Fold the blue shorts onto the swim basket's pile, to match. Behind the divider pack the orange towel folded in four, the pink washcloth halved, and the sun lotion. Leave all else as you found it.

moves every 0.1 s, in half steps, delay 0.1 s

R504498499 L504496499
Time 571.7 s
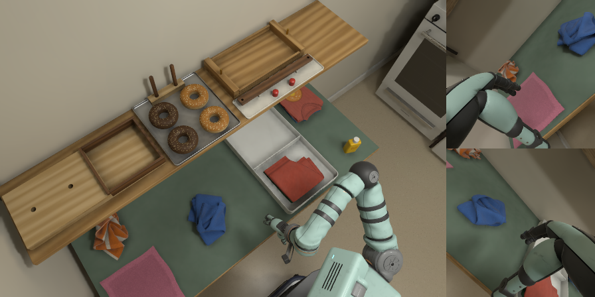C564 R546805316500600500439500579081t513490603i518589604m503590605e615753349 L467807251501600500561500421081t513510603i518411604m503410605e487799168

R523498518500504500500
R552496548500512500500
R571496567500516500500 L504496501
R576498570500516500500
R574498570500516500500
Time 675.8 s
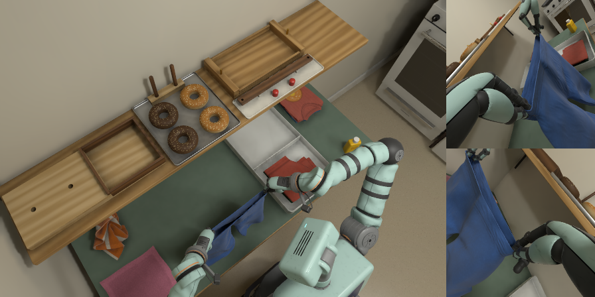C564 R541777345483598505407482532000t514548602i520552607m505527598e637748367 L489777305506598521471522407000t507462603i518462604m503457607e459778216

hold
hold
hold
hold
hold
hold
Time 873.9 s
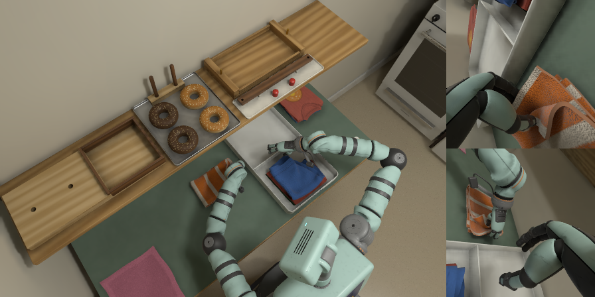C564 R558818401482597517403479514050t512508605i518570606m503571605e660786376 L512857400457589516436482425023t512479605i518444605m504444605e492819307

L508474499507500496500t500504500i500494500m500494500
L506460498511500490500t501500500i500498500m500498500
L499450492511498488500t500506500i500493500m500493500
L496446487508496487500t500501500i500499500m500499500
L493446485506496487500t500507500i500494500m500494500
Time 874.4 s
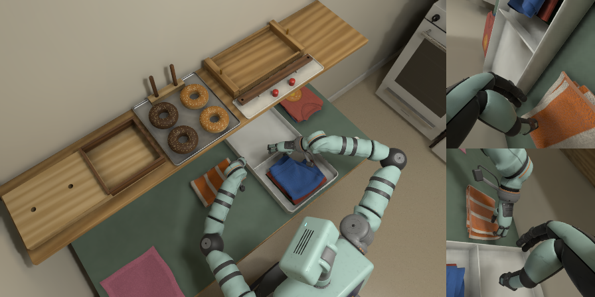C564 R557818401482597517403479514050t512508605i518570606m503571605e660786376 L513847399464590523436494423034t513484605i518437606m503437605e487818305

L493450485507496489500i500495500m500495500
L494468489
L498488494501498497500
hold
hold
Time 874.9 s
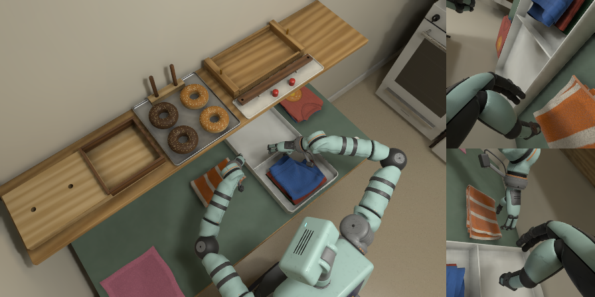C564 R558818401482597517403479514050t512508605i518570606m503571605e660786376 L512841398468591525438500422044t513489605i518432605m503432605e484816304

R477500493503494495500 L476482472501494496500
R454504488506488492500t500505500i500497500m500498500 L453468446501488491500
R445506487508488491500t500502500i500498500e442516536 L443466437501486489500
R447506486508488491500t500506500i500497500 L443464437500484487500
R449504487506488492500t500501500i500499500m500498500 L446462438498484488500
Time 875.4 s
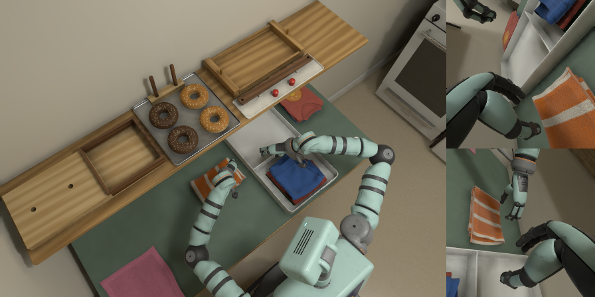C564 R548820399486597520401485506045t513511605i518569606m503569605e651789381 L503835387472593523445504417044t513489605i518432605m503432605e475817296

R450506489505488490500t500506499i500496499m500498499 L446462438499484490500
R450506489507488489500t500499500i500499500m500498500 L446464438499484490500
R449506487508488491500t500499500 L445466436498484488500
R446508484508488491500 L449474435499484490500
R445510480508486491500 L454484437499482492500
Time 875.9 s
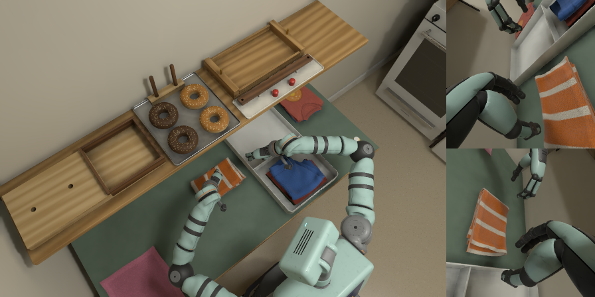C564 R533823396493597524400495492042t513513605i518567606m503567605e631792388 L487826369479596519460510409044t513489605i518432605m503432605e460813277

R445512480508486491500 L454490437497480492500
R446514482508488491500 L454490437497480492500
R445512480508488491500 L456490437497480492500
R445512480508488491500 L456492439497482492500
R445512480508488491500 L456490439498482494500
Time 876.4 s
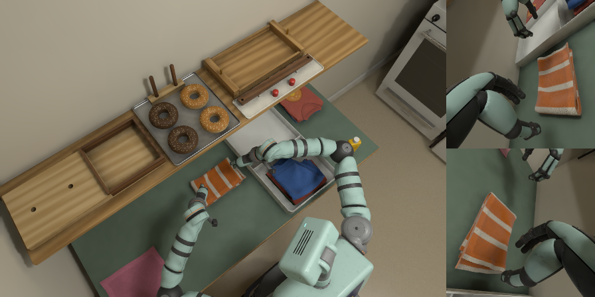C564 R519827392498595530402504481042t513512605i518567606m503567605e616794389 L476824353482597515477511403044t513489605i518432605m503432605e454811263

R448514482508486491500 L455490439498480494500
R448512482508486493500 L456490439499480492500
R445514480508488491500 L457490440499480492500
R443522475510486491500 L460496444497478492500
R442530471512484492500 L465500451499474492500
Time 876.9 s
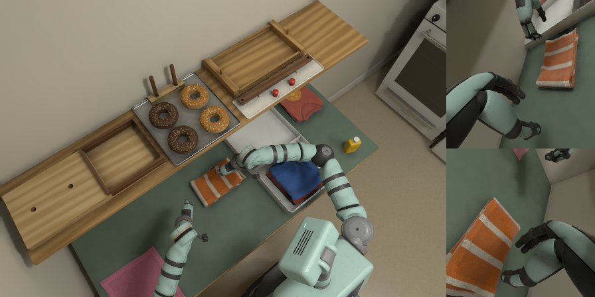C564 R502832386503593538407516468042t513512605i518567606m503567605e593796385 L463823335487599511499511401044t513489605i518432605m503432605e451806239

R440534471512482492500 L466502454499474492500
R439536470510482491500 L466502454499474490500
R439536470510484491500 L467502452499472490500e506490454
R439536470512484492500 L467502452499472492500e508486455
R442534471512482492500 L466502454499474492500
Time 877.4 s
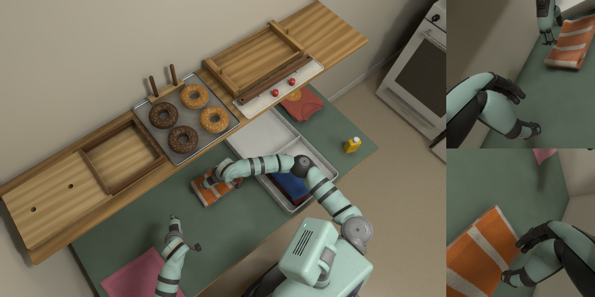C564 R484843378505588548415529456042t513512605i518567606m503567605e573800374 L453824321494599509526510404044t513489605i518432605m503432605e453801224

R446530471510484492500 L469500458499476492500
R467520483507490496500 L482500472501484496500
hold
hold
hold
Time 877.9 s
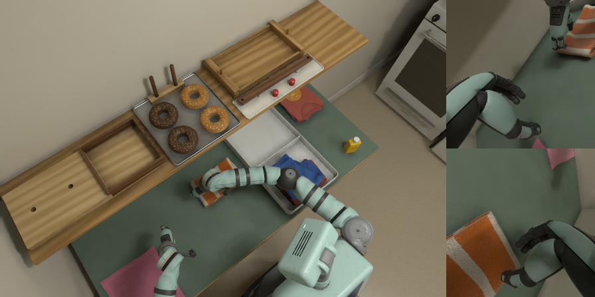C564 R476848374505585553420535451042t513512605i518567606m503567605e564803366 L449825316497600508538509408044t513489605i518432605m503432605e455797217

hold
R503496497
hold
L504496499
hold
L504496501
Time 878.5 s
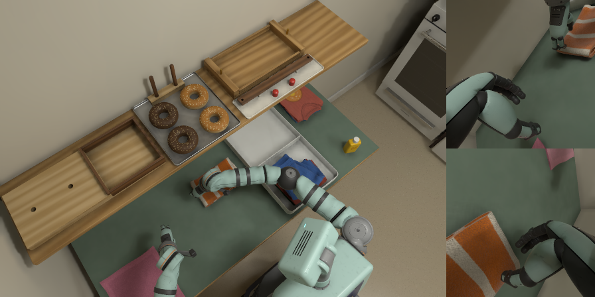C564 R476848374504585553420535451042t513512605i518567606m503567605e564803366 L449825315497600508538509408044t513489605i518432605m503432605e455797217

hold
hold
R496512495
R491526490
R489532491
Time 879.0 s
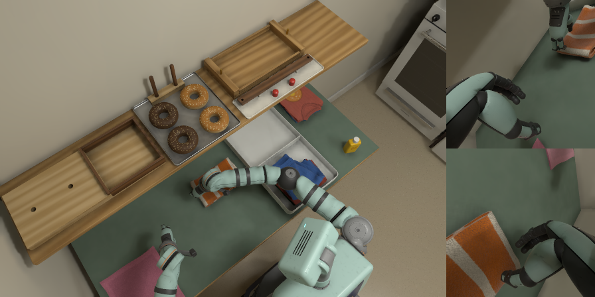C564 R475850373504585552420535451042t513512605i518567606m503567605e563804364 L449825316497600508538509408044t513489605i518432605m503432605e455797217

R491530490499500503500
R496526495
R501522497
R506520500
R506518500
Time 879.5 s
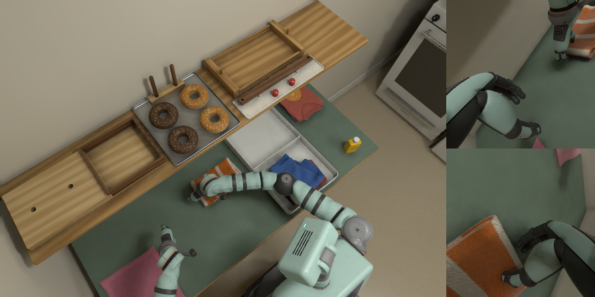C564 R473859372504585552420534451042t513512605i518567606m503567605e561809362 L449825316497600508538509408044t513489605i518432605m503432605e455797217

hold
R504502501
hold
hold
R508504504501502497500t500505500i500496500m500495500
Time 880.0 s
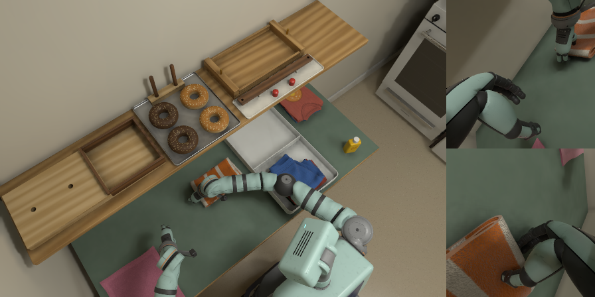C564 R473861372503585552420533450041t513512605i517566605m503567605e562810362 L449825316497600508538509408044t513489605i518432605m503432605e455797218

R513506506i500497500m500498500
R513508508t501512498i500492499m500496499
R511508509t501513498i501489499m500496499
Rt501518495i501485497m500493498
R508504506t501517495i501487497m500492498
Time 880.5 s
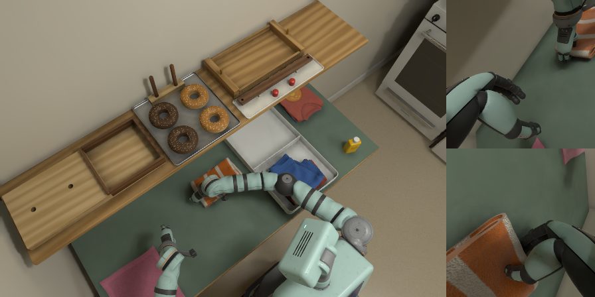C564 R474862373504585552420534451020t513525603i517556604m503560604e562810363 L449825316497600508538509408044t513489605i518432605m503432605e455797218

R507502502t501515495i500489497m500493498
Rm500494499
Rt502511497i500492499
Rt502511496i500492498m500496500
Rt502513496i500491498m500496500
Ri500490497m500496499
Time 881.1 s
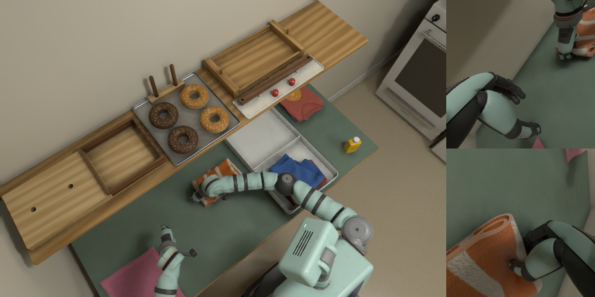C564 R475862373505585552420535451008t513531602i518551604m503552603e563810363 L449825316497600508538509408044t513489605i518432605m503432605e455797218

Rt502514495m500496499
Rt502515495i499489497m501496499
Rm501496499
R504498501i499489496m500495499
R505488503497500503500t502516494i500488496
R508476504496500506500m500495499e510488511
R507472502496502508500
R507470502495502510500t501514495i500489497
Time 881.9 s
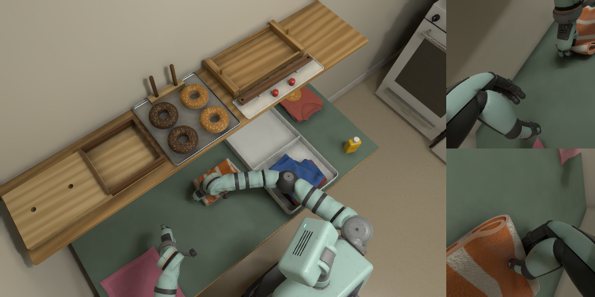C564 R475859374503586551419531451007t513531603i518550605m503550604e564809365 L449825316497600508538509408044t513489605i518432605m503432605e455797218

R507468502494500508500t500508497i500493498m500498499
R507468502494500508500t500506499i500494499m500498500
R510464505495502510500t500507498i499494498
R515458508496500512500
R516456510494500513500t500508498i499493498m500497499
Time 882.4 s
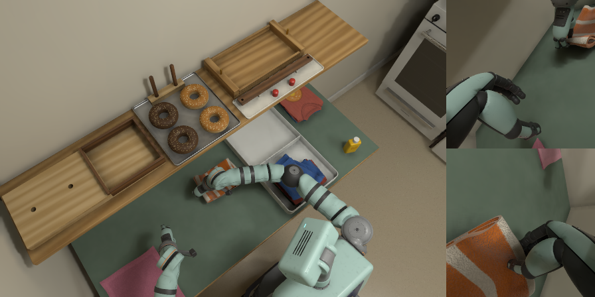C564 R476850375494589546416520450008t513530604i518550605m503550605e571806372 L449825316497600508538509408044t513489605i518432605m503432605e455797217

R516456510494500513500
R516456510496500512500
R516454510494500513500m500497499
R521454512492500515500t501510497i500492497m500496499
R524452515493500517500t501512496i500490497
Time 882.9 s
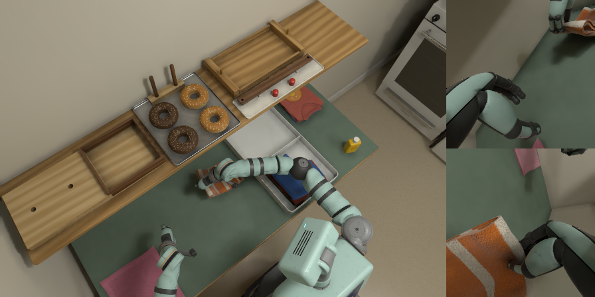C564 R480838378483590540414506450007t513530604i518550606m503550605e579804378 L449825316497600508538509408044t513489605i518432605m503432605e455797217

R527452517493500517500t501514495i499489496m500495498
R527454517491502518500t501516494i499487495m501494497
R527452517491502518500t502518493i499486495m501493497
R527452518491500518500t502520492i499485494
R527454518491500518500m500493497e537498515
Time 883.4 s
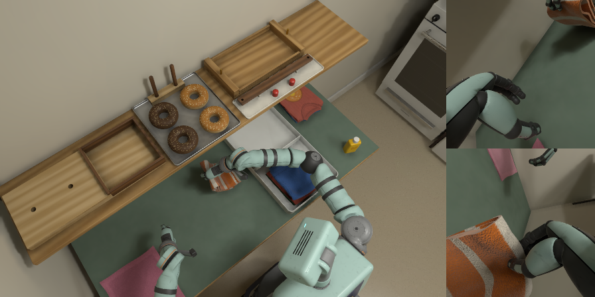C564 R486825383468589533414488451006t513531604i519550606m504549605e590803384 L449825316497600508538509408044t513489605i518432605m503432605e455797217

R529454518491502518500
R532458519492502515500i499484493m500492496
R532462521494500515500
R533466523494500515500
R535466522494500513500
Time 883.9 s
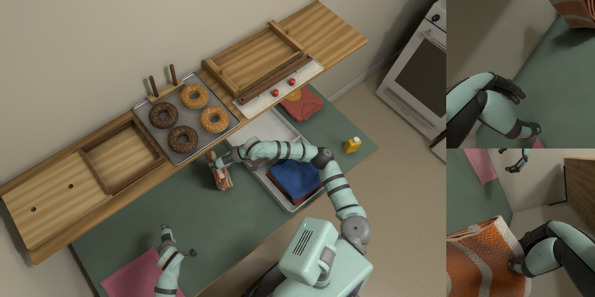C564 R493815389456585528416472453005t514532604i520549606m503549605e601803387 L449825316497600508538509408044t513489605i518432605m503432605e455797217

R535466522494500513500
R533464525494500513500
R533466525494500513500
R535466522494500515500i496485494
R535466522494500515500
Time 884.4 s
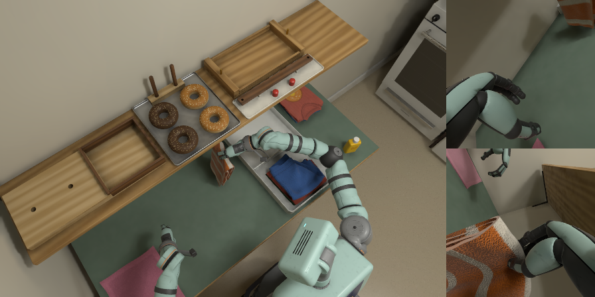C564 R502806396446581523420459455005t513532604i520550606m503549605e611805389 L449825316497600508538509408044t513489605i518432605m503432605e455797217

R532468521494500513500
R519478513496500508500
Rt503519492i500484493
L501498497
hold
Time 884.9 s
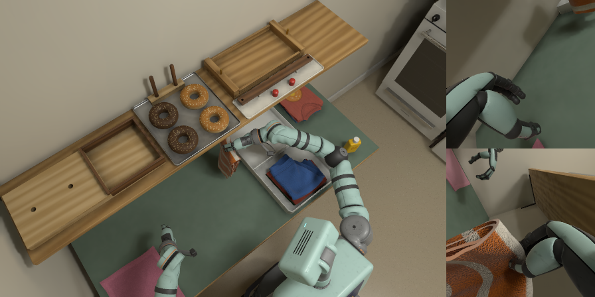C564 R505801399441578520423453457005t513532604i518550606m503549605e614805389 L449825316497600508538509408044t513489605i518432605m503432605e455797217

hold
hold
hold
hold
hold
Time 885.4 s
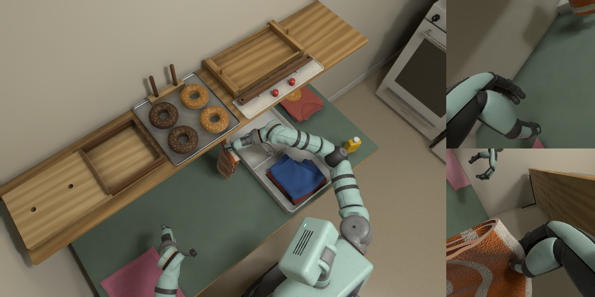C564 R505801399441578520423453457005t513532604i519550606m503549605e614805389 L449825316497600508538509408044t513489605i518432605m503432605e455797217

R504496499
hold
hold
hold
hold
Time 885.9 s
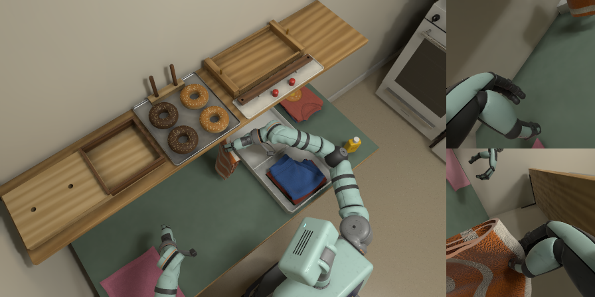C564 R506801399441578520423453457005t513532604i519550606m503549605e614805389 L449825316497600508538509408044t513489605i518432605m503432605e455797217

hold
hold
hold
hold
hold
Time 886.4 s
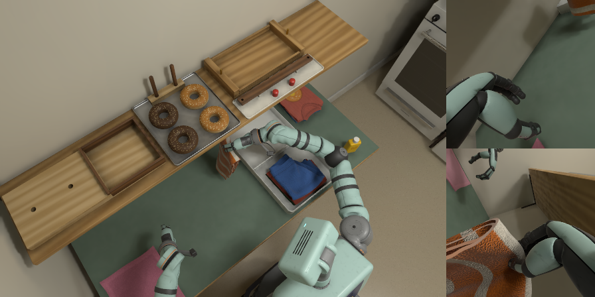C564 R506801399441578520423453457005t513532604i519550606m503549605e614805389 L449825316497600508538509408044t513489605i518432605m503432605e455797217

hold
hold
hold
hold
hold
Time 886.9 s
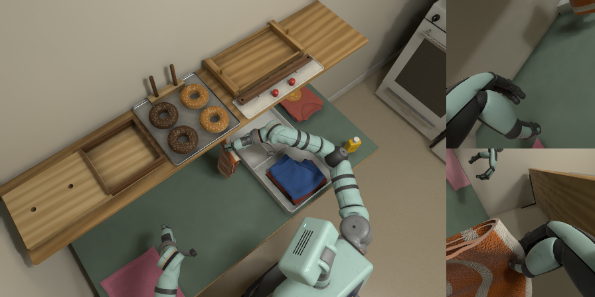C564 R506801399441578520423453457005t513532604i519550606m503549605e614805389 L449825316497600508538509408044t513489605i518432605m503432605e455797217

hold
hold
hold
hold
hold
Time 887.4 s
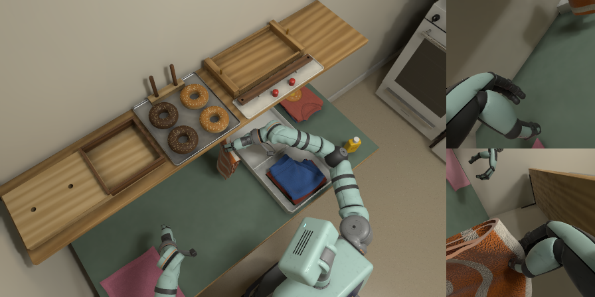C564 R506801399441578520423453457005t513532604i519550606m503549605e614805389 L449825316497600508538509408044t513489605i518432605m503432605e455797217

hold
hold
hold
hold
hold
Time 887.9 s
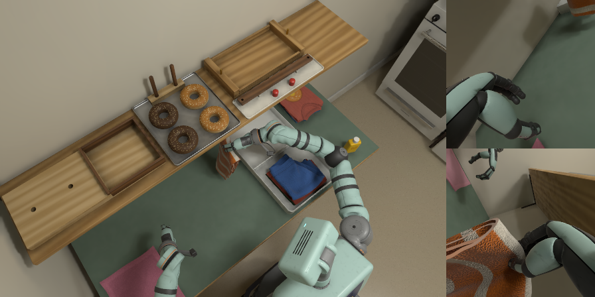C564 R506801399441578520423453457005t513532604i519550606m503549605e614805389 L449825316497600508538509408044t513489605i518432605m503432605e455797217

hold
hold
hold
hold
hold
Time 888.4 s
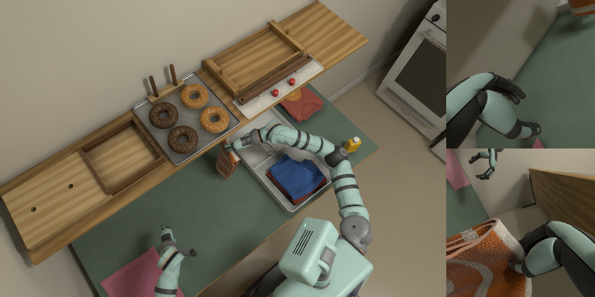C564 R506801399441578520423453457005t513532604i519550606m503549605e614805389 L449825316497600508538509408044t513489605i518432605m503432605e455797217

hold
hold
hold
hold
hold
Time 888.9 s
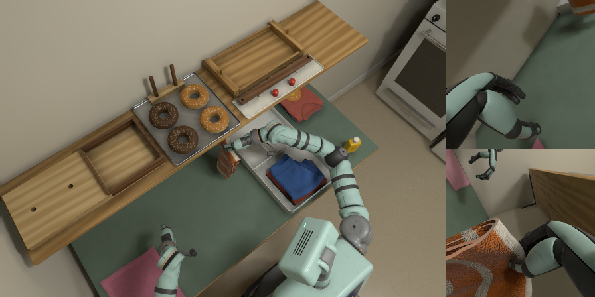C564 R506801399441578520423453457005t513532604i519550606m503549605e614805389 L449825316497600508538509408044t513489605i518432605m503432605e455797217

hold
hold
hold
hold
hold
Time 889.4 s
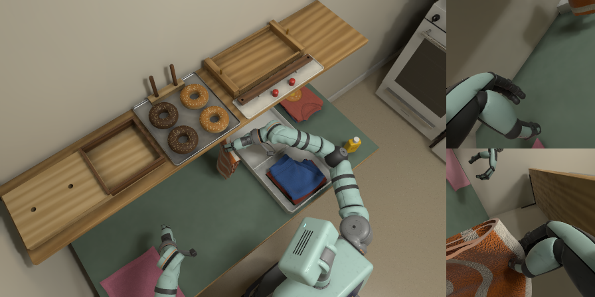C564 R506801399441578520423453457005t513532604i519550606m503549605e614805389 L449825316497600508538509408044t513489605i518432605m503432605e455797217

hold
hold
hold
hold
hold
hold
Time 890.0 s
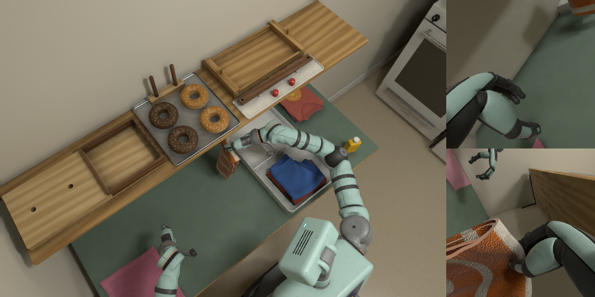C564 R506801399441578520423453457005t513532604i519550606m503549605e614805389 L449825316497600508538509408044t513489605i518432605m503432605e455797217

hold
hold
hold
hold
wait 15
R521496512
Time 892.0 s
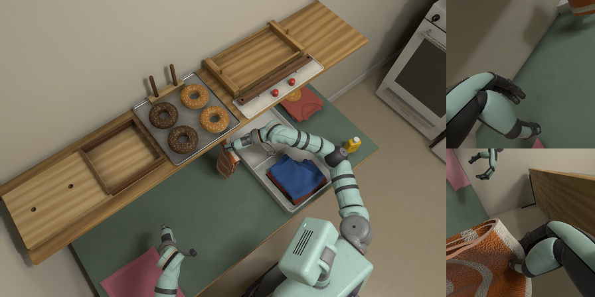C564 R506801399441578520423453457005t513532604i519550606m503549605e614805389 L449825316497600508538509408044t513489605i518432605m503432605e455797217

R538494525501498502500
R544494530
R542494532500498500500
R542494532
R542496530500498500500
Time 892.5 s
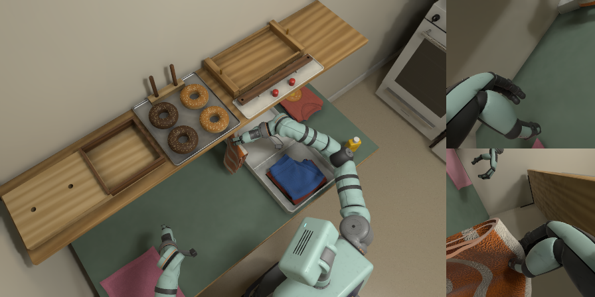C564 R516801408441578520424453455005t513532604i519550606m503549605e621807389 L449825316497600508538509408044t513489605i518432605m503432605e455797217

R542504530500498500500
R539512529499498498500
R539516529501498497500e516500499
R539518529501498497500e516504497
R539518529501498496500t501513495i498488496m500494498
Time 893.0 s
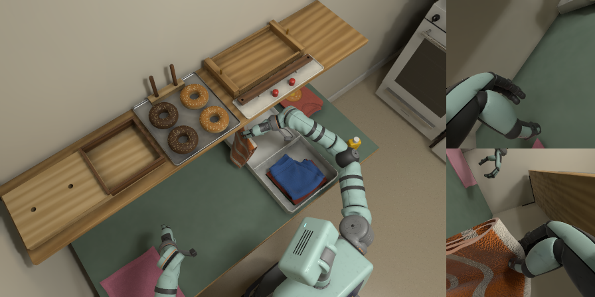C564 R525804416441579519424454454005t513532604i519550606m503549605e626808389 L449825316497600508538509408044t513489605i518432605m503432605e455797217

R539518527501498496500t501508497i498492497m500496498
R536522526501498496500
R533526523501498496500
R532530521503498495500i500491497
R532530521502500493500m501496499
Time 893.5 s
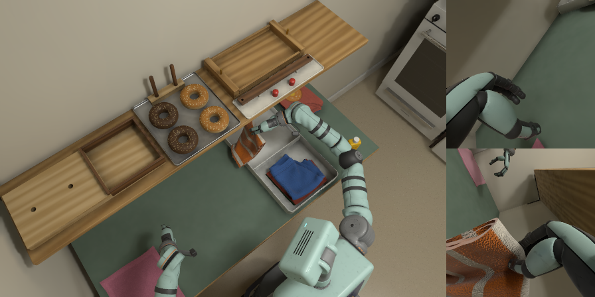C564 R536812424444581518423458451006t513531604i517550606m503549605e631811388 L449825316497600508538509408044t513489605i518432605m503432605e455797217

R532530521502500493500
R532530521503498495500
R532532521503498495500
R530530522503498495500
R530532520502498493500
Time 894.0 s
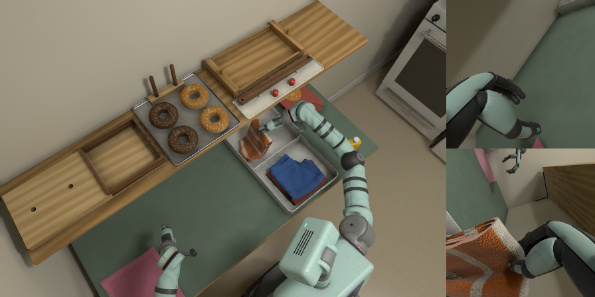C564 R544822431448583519422463450006t513531604i518550606m504549606e633813387 L449825316497600508538509408044t513489605i518432605m503432605e455797217

R529534518502500493500
R527534517502500493500
R527536517504498492500
R527536517504498492500t500510497
R529536518503500495500
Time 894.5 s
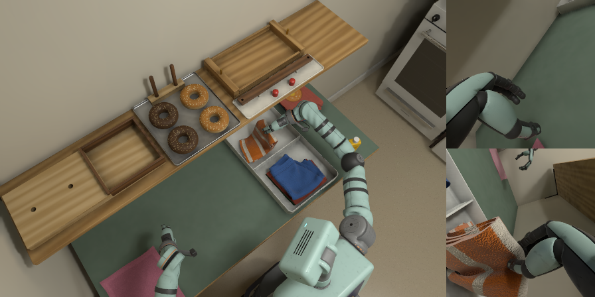C564 R552833437454586521420470448006t514530604i518550606m504549605e633816387 L449825316497600508538509408044t513489605i518432605m503432605e455797217

R529536518503500495500
R527534518504498492500
R527534517504498492500
R524536515501500491500
R523538513501500491500
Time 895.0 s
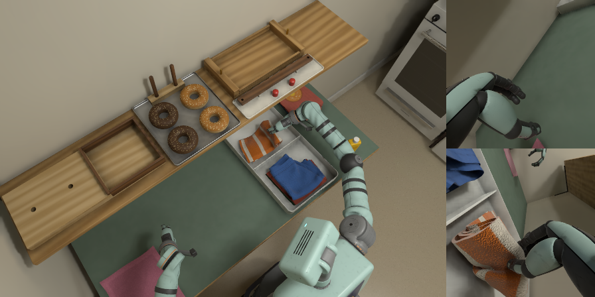C564 R558843442458588522419475446006t514530604i518550606m504548605e633818386 L449825316497600508538509408044t513489605i518432605m503432605e455797217

R523538513501500491500
R524538515503500491500
R523534513504498492500
R515518506
R504502501
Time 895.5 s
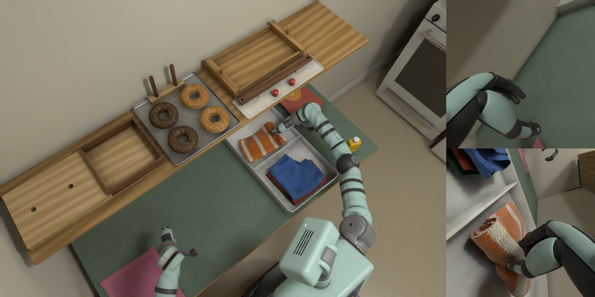C564 R565854447464590523418482445006t514530604i518549606m504548605e630820386 L449825316497600508538509408044t513489605i518432605m503432605e455797217

R501496497499502498500
hold
hold
hold
R502506499
R503516501
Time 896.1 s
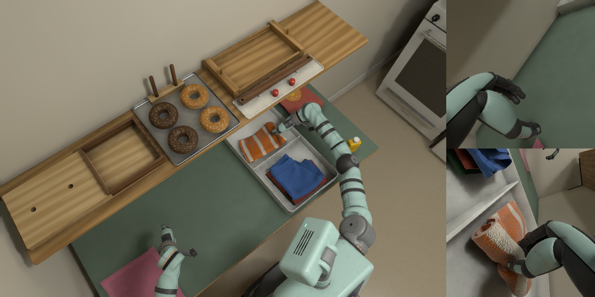C564 R565854447465591523418482446006t514530604i518549606m504548605e630820386 L449825316497600508538509408044t513489605i518432605m503432605e455797217

R504520501499498498500
R504518501
R502508499
hold
R501500497t500513496i499491497m500497498
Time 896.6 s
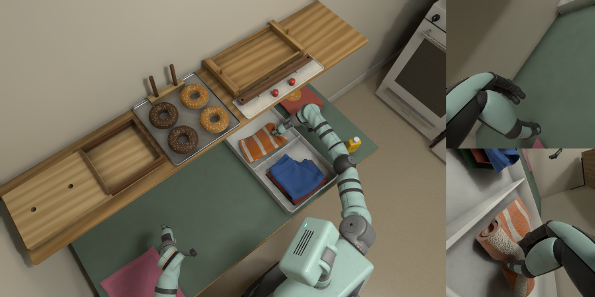C564 R565858447466591523418483445006t514530604i518549606m504548605e627821386 L449825316497600508538509408044t513489605i518432605m503432605e455797217

Rt500515495i499489496m500496498
Rt501517494i499488496
Rt501519493i499487495m500495498
Rt501519492i499486494m500494497
R504500499t501514495i499490496m500497498
R505502503497502499500t500505498i500496498m500500499
R507502502t499492500i500506500m500508501
R507500502500500500500t499497500i501501500m500503501
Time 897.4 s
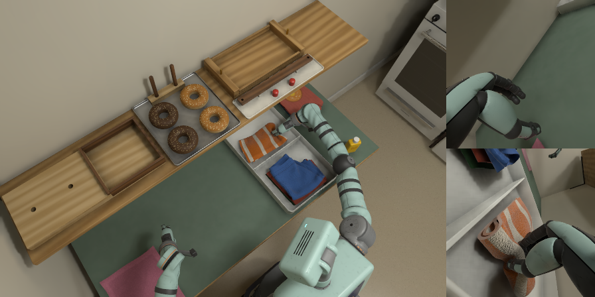C564 R566859448466592522418482446009t513529604i517551605m504550605e626821387 L449825316497600508538509408044t513489605i518432605m503432605e455797217

R507498502t499492500i500507500m500508501
R507494502t500496500i500503500m500504500
R509490503t500492500i500509499m500510499
R509484503t500499500i500504499m500503500
R506464500503504495500t500494500i500508499m500506500e514480504
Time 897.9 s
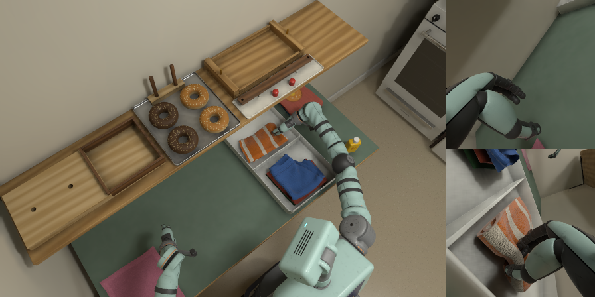C564 R568857450466591522418482446027t513520604i518560605m503560605e625819387 L449825316497600508538509408044t513489605i518432605m503432605e455797217

R505446496505508490500t500491500i500511500m500508500e530474503
R503438489505510490500t500489500i500509500m500510500e532474500
R501436483503512491500
R499438479501514489500i500501500
R498442482499512490500m500501500
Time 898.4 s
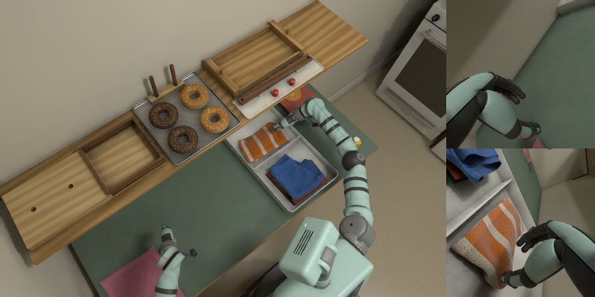C564 R568842447478593528411493454047t512510605i518570605m503569605e635811387 L449825316497600508538509408044t513489605i518432605m503432605e455797217

R499462490
R501486496500502500500
hold
hold
R488500496502502499500t500497500i500502500m500502500
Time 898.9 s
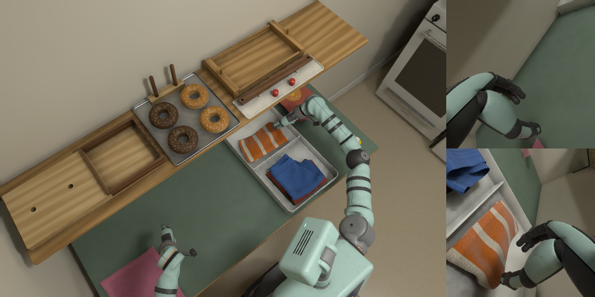C564 R568837446481594529410495457048t513509605i518570605m503570605e637809387 L449825316497600508538509408044t513489605i518432605m503432605e455797217

R475506494502504499500
R472508492502506499500t500494500i500505500m500505500
R472508492503506497500t500498500i500502500m500502500
R472508492503504497500t500494500i500506500m500506500
R473508494504504499500t500498500i500502500m500502500
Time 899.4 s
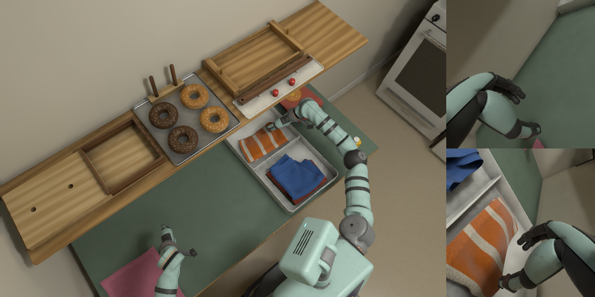C564 R561840445484594531408498461056t512505605i518574605m503574605e634811387 L449825316497600508538509408044t513489605i518432605m503432605e455797217

R475508494504506499500t500493500i500507500m500507500
R474508492504506499500t500498500i500502500m500502500
R472508492502506499500t500493500i500507500m500507500
R475508494502504499500
R486502496
